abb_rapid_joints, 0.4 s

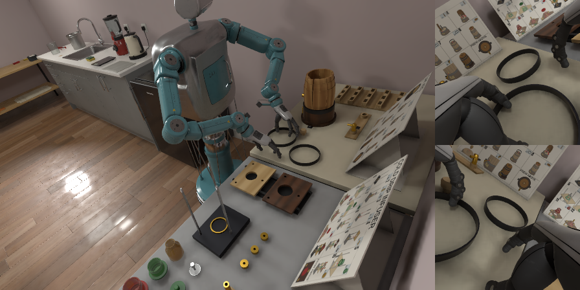R joints 46 47 -80 110 12 -57 88, 446 -158 782, 1 21 -98, 100 -5 0, 70, tips 19 17 124, 24 84 125, 4 119 123. L joints 68 22 -104 94 19 -51 93, 471 0 787, -2 -21 -98, -97 22 -3, 75, tips 15 -10 125, 21 -84 126, 2 -115 125. Torso joints 326. Base. Camera 899 -987 1575, -54 60 -60, 82 53 -21
T_ROB_R: MoveAbsJ [46.4,46.7,-80.4,109.8,12.1,-56.6,87.7], vmax, fine, tool0;
T_ROB_R: g_MoveTo 69.7;
T_ROB_R: Set_thumb [19.0,16.8,123.9];
T_ROB_R: Set_index [23.6,83.9,124.7];
T_ROB_R: Set_middle [3.7,119.0,122.8];
T_ROB_L: MoveAbsJ [68.1,21.8,-103.7,94.0,18.8,-51.1,93.3], vmax, fine, tool0;
T_ROB_L: g_MoveTo 74.7;
T_ROB_L: Set_thumb [15.5,-10.1,124.7];
T_ROB_L: Set_index [20.8,-84.1,125.6];
T_ROB_L: Set_middle [2.2,-115.4,125.0];
Set_torso [326.2];
Set_base [0.0,0.0,0.0];

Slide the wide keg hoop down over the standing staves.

T_ROB_R: MoveAbsJ [46.4,46.7,-80.4,109.8,12.2,-56.6,87.6], vmax, fine, tool0;
T_ROB_R: g_MoveTo 72.1;
T_ROB_R: Set_thumb [19.7,16.8,123.8];
T_ROB_R: Set_middle [3.8,123.8,121.8];
T_ROB_L: MoveAbsJ [68.2,21.6,-104.0,93.1,20.9,-50.3,92.4], vmax, fine, tool0;
T_ROB_L: g_MoveTo 81.7;
T_ROB_L: Set_thumb [14.5,-9.4,125.1];
T_ROB_L: Set_index [20.8,-84.2,125.6];
T_ROB_L: Set_middle [3.4,-126.5,120.9];
Set_base [0.0,0.2,0.0];
